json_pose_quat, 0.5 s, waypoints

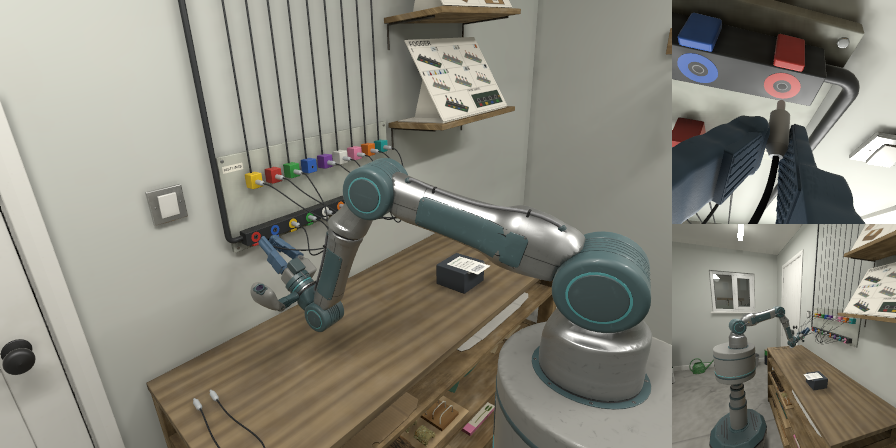R 787 96 300, 80 2 60, -3 100 0, 12. Base. Camera -81 679 716, 67 -66 -35, -72 -69 -9
{"arm": {"position": [0.787, 0.096, 0.300], "rotation": [0.893, -0.005, 0.450, 0.015], "gripper": 0.012}, "base": [0.000, 0.000, 0.000]}

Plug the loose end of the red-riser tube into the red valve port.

{"arm": {"position": [0.817, 0.094, 0.306], "rotation": [0.892, -0.005, 0.451, 0.015], "gripper": 0.000}}
